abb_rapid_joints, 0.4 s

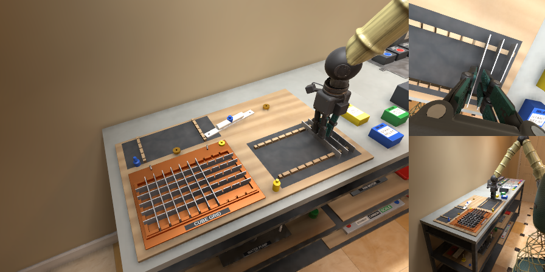R joints 158 33 -12 127 -51 -32 43, 537 -441 929, 1 0 -100, -37 -93 0, 13. Torso joints 618. Base. Camera 340 217 1490, 57 -47 -68, -69 -71 -9
MoveAbsJ [158.0,33.1,-11.8,126.9,-51.5,-32.3,42.9], vmax, fine, tool0;
g_MoveTo 13.0;
Set_torso [618.5];
Set_base [0.0,0.0,0.0];

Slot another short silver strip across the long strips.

MoveAbsJ [155.2,32.6,-12.0,126.8,-52.1,-30.0,43.6], vmax, fine, tool0;
Set_base [0.1,0.0,0.0];
